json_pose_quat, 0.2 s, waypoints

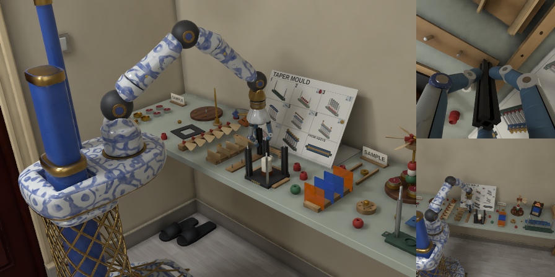R 539 -197 59, 0 0 -100, 100 2 0, 14, tips 0 -14 145, 13 7 146, -15 7 146. Base. Camera -662 -1449 891, 55 72 -42, 77 -63 -8
{"arm": {"position": [0.539, -0.197, 0.059], "rotation": [0.000, 0.699, 0.715, 0.002], "gripper": 0.014, "thumb": [0.000, -0.014, 0.145], "index": [0.013, 0.007, 0.146], "middle": [-0.015, 0.007, 0.146]}, "base": [0.000, 0.000, 0.000]}

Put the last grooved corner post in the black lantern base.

{"arm": {"position": [0.539, -0.197, 0.060], "gripper": 0.000, "thumb": [0.000, -0.002, 0.139], "index": [-0.005, -0.003, 0.136], "middle": [0.003, -0.002, 0.136]}}
